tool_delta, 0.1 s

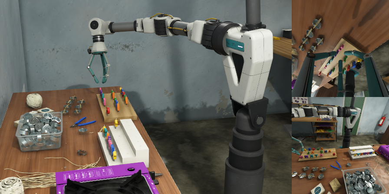R -232 547 1918, 8 94 -34, 96 2 29, 30, tips 0 -21 199, 18 11 199, -18 11 199. Base. Camera 647, 0 31 95, 100 0 0

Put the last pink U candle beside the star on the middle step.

R507500513503501508500t500500500i500500500m500500500 B500500500
